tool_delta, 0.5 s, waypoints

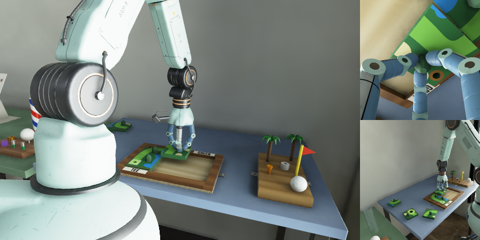R 12 346 808, 0 100 1, 12 -1 99, 13, tips 0 -11 145, 15 9 146, -14 9 146. Base. Camera 410, 1 29 96, 100 -4 0

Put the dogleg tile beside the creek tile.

R500498510500500501487t500517490i476487484m525486483 B500500500
